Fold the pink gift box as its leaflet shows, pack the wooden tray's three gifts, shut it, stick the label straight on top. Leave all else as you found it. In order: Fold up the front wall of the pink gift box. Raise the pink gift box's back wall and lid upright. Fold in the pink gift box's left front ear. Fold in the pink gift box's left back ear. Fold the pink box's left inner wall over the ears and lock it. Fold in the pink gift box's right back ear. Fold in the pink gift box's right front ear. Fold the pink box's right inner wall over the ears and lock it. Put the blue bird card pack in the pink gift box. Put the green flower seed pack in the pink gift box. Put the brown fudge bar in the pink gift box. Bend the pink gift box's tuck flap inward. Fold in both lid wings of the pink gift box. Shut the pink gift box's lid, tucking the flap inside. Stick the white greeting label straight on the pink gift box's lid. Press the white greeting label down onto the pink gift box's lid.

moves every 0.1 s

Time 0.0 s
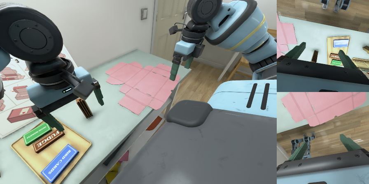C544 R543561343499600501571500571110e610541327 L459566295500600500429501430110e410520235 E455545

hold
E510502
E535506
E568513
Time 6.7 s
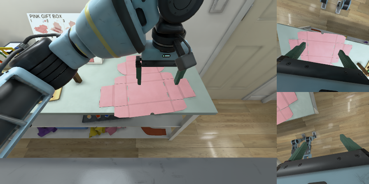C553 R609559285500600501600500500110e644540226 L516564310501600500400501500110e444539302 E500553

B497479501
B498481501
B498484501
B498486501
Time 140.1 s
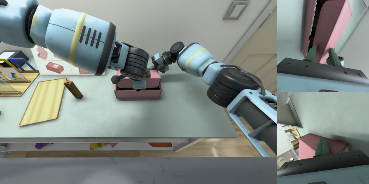C553 R513611374426567499567574501000e568559301 L503591340510582556491445583041e430509297 E500553

L500511499509499505500
L500511499507499505503
L499511497500499504500
L499511495491500503510
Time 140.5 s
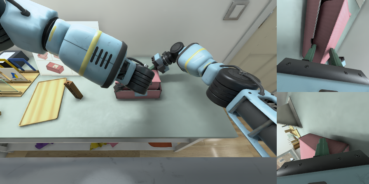C553 R513612374426567499567574501000e568559301 L503596339504578563494437578045e436510298 E500553

L499510493485500502500
L500509492482501500510
R500500500 L500510490480501500500
L501511491480501500505
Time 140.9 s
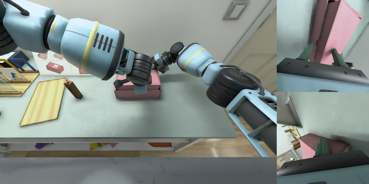C553 R513612374426567499567574501000e568559301 L503599335504590543496457590064e434513298 E500553

L501511492482501499500e497513504
L501510495484501499500
L501509497489500499500
L501509498495500500500
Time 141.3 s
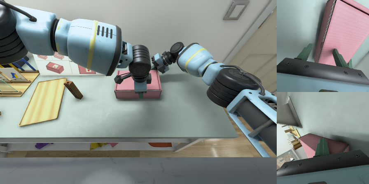C553 R513612374426567499567574501000e568559301 L503603333505597523497477597070e433518300 E500553

L500506499
L500504499
hold
hold
R505495505 L500493499
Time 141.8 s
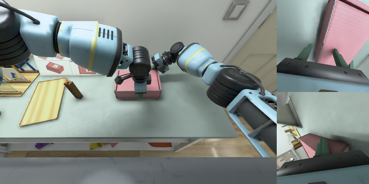C553 R513612374426567499567574501000e568559301 L503604333504597522497478597069e433519300 E500553

R510489509 L500484499
R516481508 L497476500500498499500
R526475505 L490472500500495499500e489483494
R534470502 L481472501501491498522e480479491
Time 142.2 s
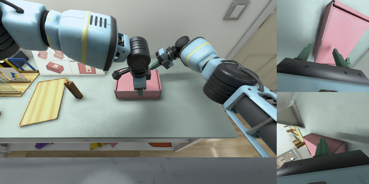C553 R520604377426567499567574501000e566554302 L501595333504597522493478597069e430514298 E500553

R533472497500500499500 L471480501501486497500
R530475492500500498540 L464488501501482497500
R525481487501500496500 L464492501501483497500
R522487481502501493500 L467493501501484497500
